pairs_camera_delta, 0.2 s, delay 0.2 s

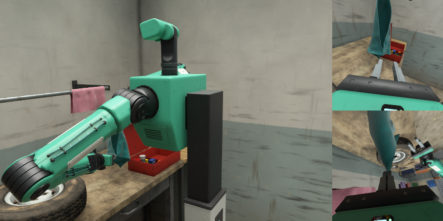R -281 18 1413, -59 76 -27, 55 13 -83, 2. L -272 226 1269, 24 4 97, 97 3 -24, 31. Base. Camera 656, -2 -98 -17

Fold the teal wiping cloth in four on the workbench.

R: position x=+0 y=+0 z=+0 rotation rx=+0.0 ry=-0.1 rz=+0.0 grip=-2 | L: position x=-7 y=+12 z=+19 rotation rx=+1.6 ry=+6.0 rz=+0.4 grip=-3 | base forward=+0 left=+0 turn_left=+0.0
